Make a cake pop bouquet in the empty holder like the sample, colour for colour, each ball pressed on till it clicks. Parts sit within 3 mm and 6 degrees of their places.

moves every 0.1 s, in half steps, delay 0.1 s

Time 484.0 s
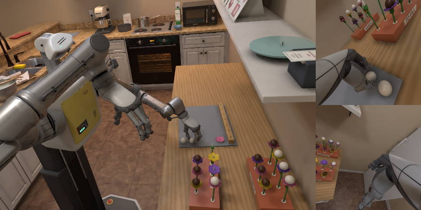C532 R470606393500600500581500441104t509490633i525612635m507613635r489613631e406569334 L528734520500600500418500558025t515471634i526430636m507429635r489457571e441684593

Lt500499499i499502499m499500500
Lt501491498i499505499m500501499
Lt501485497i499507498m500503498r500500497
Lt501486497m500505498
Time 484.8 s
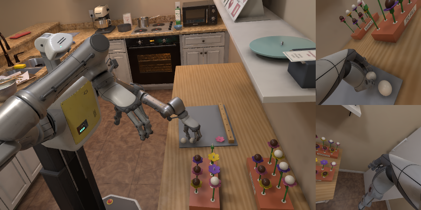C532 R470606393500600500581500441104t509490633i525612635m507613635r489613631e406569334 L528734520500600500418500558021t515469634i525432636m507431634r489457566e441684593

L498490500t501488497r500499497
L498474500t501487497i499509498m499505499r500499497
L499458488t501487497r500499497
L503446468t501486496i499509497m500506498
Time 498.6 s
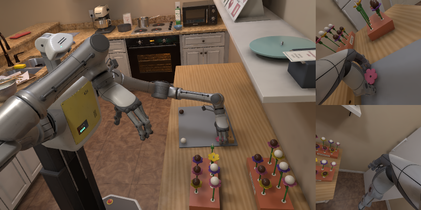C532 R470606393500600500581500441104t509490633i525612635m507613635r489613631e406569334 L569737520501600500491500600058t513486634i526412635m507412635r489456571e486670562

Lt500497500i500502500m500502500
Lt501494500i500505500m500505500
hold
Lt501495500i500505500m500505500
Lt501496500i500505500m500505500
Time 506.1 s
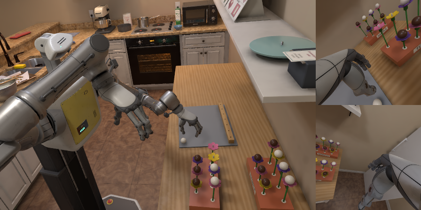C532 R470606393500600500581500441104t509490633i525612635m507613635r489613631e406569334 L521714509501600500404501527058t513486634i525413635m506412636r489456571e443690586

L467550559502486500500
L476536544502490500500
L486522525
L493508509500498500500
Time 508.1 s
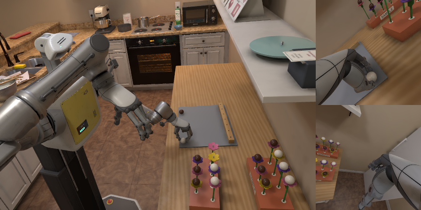C532 R470606393500600500581500441104t509490633i525612635m507613635r489613631e406569334 L515734521500600500402500518025t515473634i525431636m506432636r489456571e427693588

Lt500499500i500501500m500501499
Lt501492498i500502499m500504499
Lt501485497i499504498m500506498r500500497
Lt501488497
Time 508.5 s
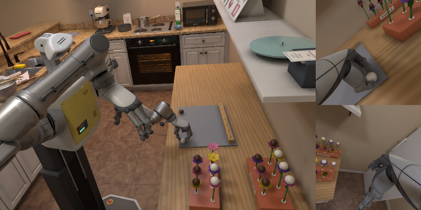C532 R470606393500600500581500441104t509490633i525612635m507613635r489613631e406569334 L515734521500600500402500518023t515471634i526432635m506433635r489456570e427693588

Lt501488498i499505499m500506498r500500497
Lt501489498r500500497
Lt501488497i499506498m500507497r500500497
L498496500t501488497i499507498m500508497r500499497
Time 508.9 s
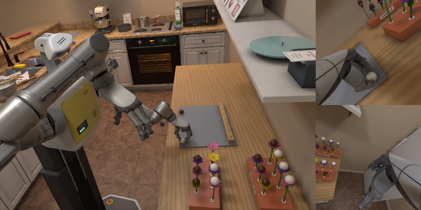C532 R470606393500600500581500441104t509490633i525612635m507613635r489613631e406569334 L515734521500600500402500518021t515470634i525432635m507434635r489456566e427693588

L498484500500502500500t501486497i499507498m500509497r500499497
L500466496t501486496r500499497
L506452480500504500500t501486496r500499497
L511442463500508500500t501485496
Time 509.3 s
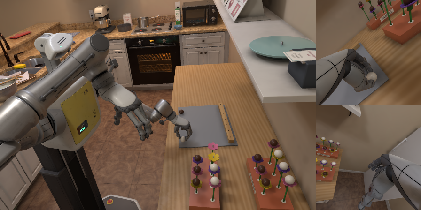C532 R470606393500600500581500441104t509490633i525612635m507613635r489613631e406569334 L515728520500600500402500520020t515470634i525433635m507435635r489455562e430692588

L519436445500510500500t501485496i499507498r500499498
L524432434500510500500t501485496r500499499
L527432426500510500500t501485496m499509496
L527430422500510500500t501484496
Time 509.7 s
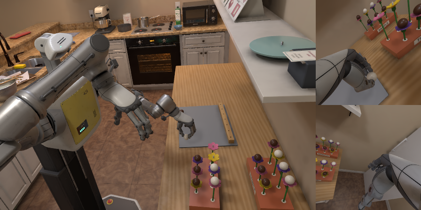C532 R470606393500600500580500441104t509490633i525612635m507613635r489613631e406569334 L521714506500600500404500527019t515470634i525433635m507435635r489454560e447691581

L527430420500512500500t501484496
L527430416500512500500t501484496i499507498e592478436
L529430416500512500500t501483495m500509496
L529434416498512500500t501483495
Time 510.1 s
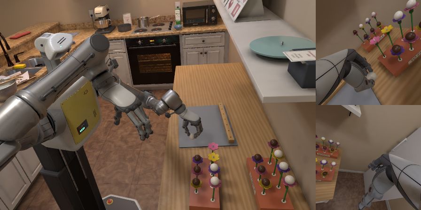C532 R470606393500600500581500441104t509490633i525612635m507613635r489613631e406568334 L527699488500600501406500535019t515470634i525433635m507435635r489454560e466687568

L532440414498512500500t501483495
L532444408500512500500t501484496m499510496
L532452404500510500500t501484496
L535462403498510500500t501484496
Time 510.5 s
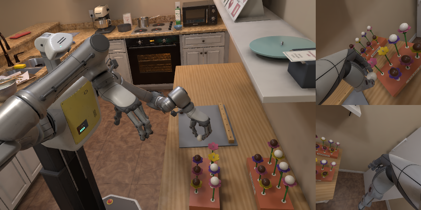C532 R470606393500600500581500441104t509490633i525612635m507613635r489613631e406568334 L535688469500600501410499543019t515470634i525433635m506435635r489454560e482681550

L534474405498510498500t501483495
L532482410498508498500t501483495
L524490430498506498500t500483495
L516494451498504498500t500484495
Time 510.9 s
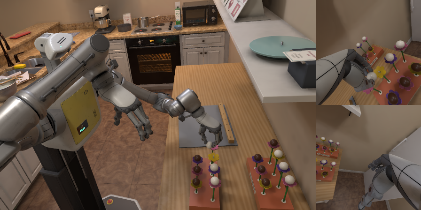C532 R470606393500600500581500441104t509490633i525612635m507613635r489613631e406568334 L543684450500600501413499549019t515469634i525433635m506435635r489454560e490675534

L508498479t500484495
Lt500484495
Lt500484495
R498498504 Lt500484495
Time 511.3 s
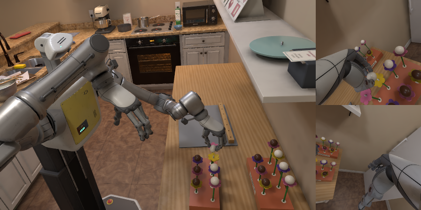C532 R470606393500600500581500441104t509490633i525612635m507613635r489613631e406568334 L544684447500600500413500549019t515470634i525433635m506435635r489454560e491675531

Lt500484495
Lt500484495
Lt500484496m500510495
Lt500484496
Lt500484496
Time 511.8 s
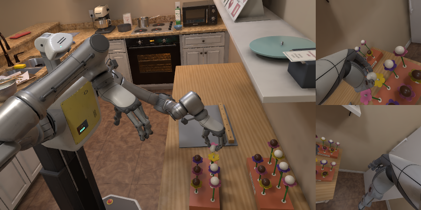C532 R470606393500600500581500441104t509490633i525612635m507613635r489613631e406568334 L544684447501600500413500549019t515470634i525434635m507435635r489454560e491675531

Lt500483495
Lt500483495
Lt500483495
L500506502t500483495
L500516498t500483495
L500524496t500483495
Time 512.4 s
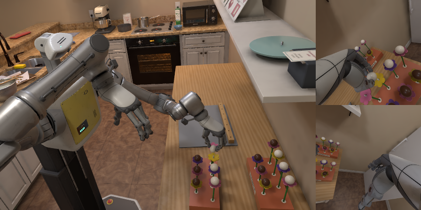C532 R470606393500600500581500441104t509490633i525612635m507613635r489613631e406568334 L544686446501600500413500549019t515470634i525434635m507435635r489454560e490675531

L500526496t499483495
L498522500t499483495
L498516502t499483495
L498510502t499483495
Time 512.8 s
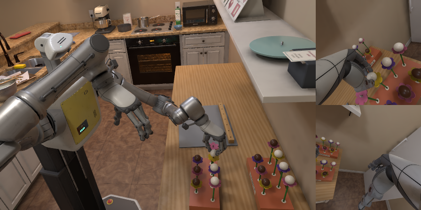C532 R470606393500600500581500441104t509490633i525612635m507613635r489613631e406568334 L544691446500600500413500549019t515470634i525434635m507435635r489454560e489678531

Lt499483495i500506498
Lt499483495
Lt499483495
Lt499483495
